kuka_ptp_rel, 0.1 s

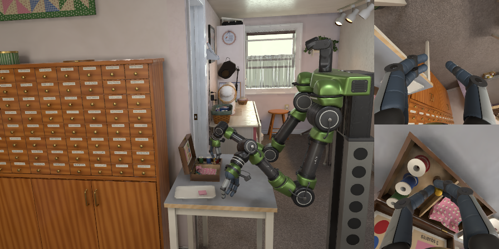R joints 10 23 98 -21 -87 -151, 619 -358 879, 0 0 -100, -71 70 0, 5, tips 0 -12 145, 12 3 145, -12 17 146. L joints 7 7 132 -29 -97 -138, 507 323 951, 26 0 -97, 49 86 13, 35, tips 0 27 145, 12 -25 146, -12 -25 147. Torso joints 548. Base. Camera 444 1637 1595, 17 -96 -23, -99 -17 -4

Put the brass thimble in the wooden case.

R: PTP_REL {A1 0.16, A2 -0.17, A3 -0.36, A4 0.08, A5 0.54, A6 0.06}
R: GRIP(0.0)
L: GRIP(35.2)
